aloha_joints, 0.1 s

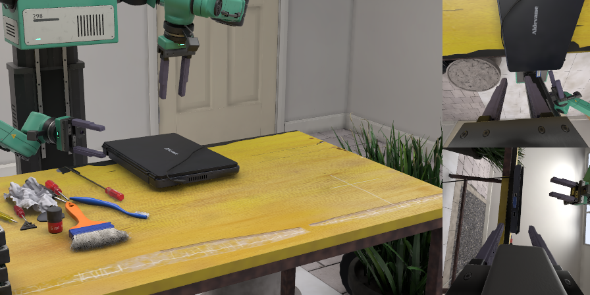R joints -20 34 -69 91 -123 -62 42, 237 21 736, 92 40 1, -1 0 100, 56. L joints 62 59 -62 111 -92 107 51, 326 175 860, -23 0 -97, 3 -100 -1, 40. Torso joints 674. Camera 1811 -553 1230, -83 48 -29, 50 87 1
[1.086, 1.038, -1.082, 1.937, -1.600, 1.865, 0.898, 0.50, -0.348, 0.589, -1.204, 1.592, -2.142, -1.090, 0.733, 0.69, 0.674]

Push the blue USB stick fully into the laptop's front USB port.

done
